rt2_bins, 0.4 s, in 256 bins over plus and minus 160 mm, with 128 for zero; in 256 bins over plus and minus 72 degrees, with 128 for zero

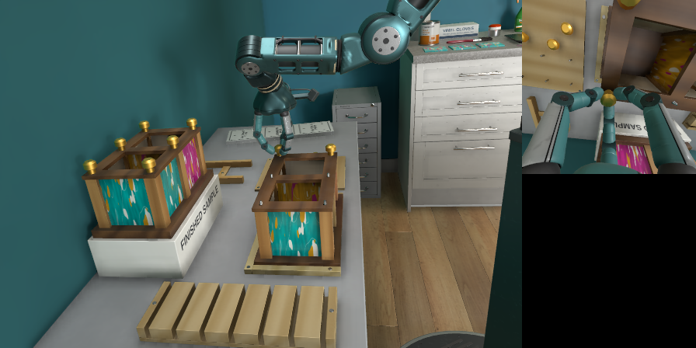R 346 366 158, 0 0 -100, -60 80 0, 18, tips 0 -18 152, 14 8 152, -15 9 152. Base. Camera -560 735 525, 86 -30 -40, -37 -92 -11

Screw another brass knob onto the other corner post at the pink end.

0 127 128 127 128 128 138 249 128 125 131 131 130 132 125 130 131 128 128 128
